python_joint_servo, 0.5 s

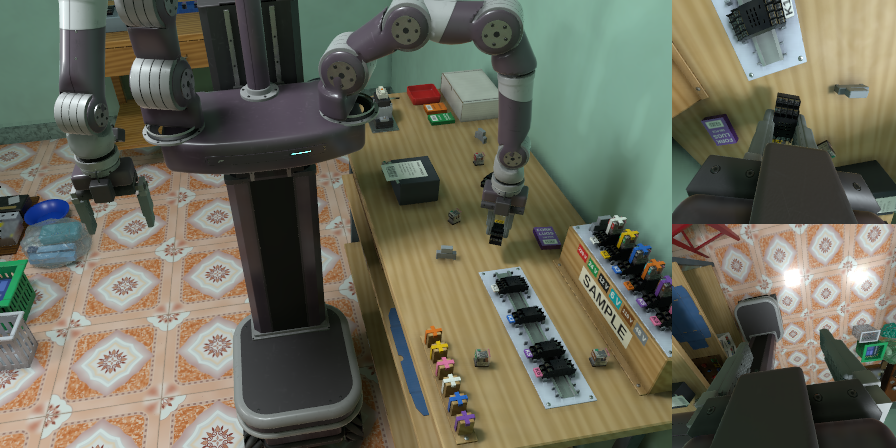R joints 20 -6 32 121 0 33 -20, 306 -278 324, 0 0 -100, 0 -100 0, 94. L joints 66 51 25 95 -3 8 -92, 205 518 86, -1 0 -100, -47 -88 0, 28. Torso joints 848. Base. Camera 1158 10 985, -75 10 -65, 15 99 -3
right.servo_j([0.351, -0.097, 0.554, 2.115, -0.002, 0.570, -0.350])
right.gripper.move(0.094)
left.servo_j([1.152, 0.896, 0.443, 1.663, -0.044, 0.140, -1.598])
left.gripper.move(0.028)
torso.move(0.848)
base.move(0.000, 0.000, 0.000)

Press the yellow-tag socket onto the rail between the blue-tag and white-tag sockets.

left.servo_j([1.002, 0.943, 0.407, 1.554, -0.013, 0.240, -0.681])
left.gripper.move(0.000)
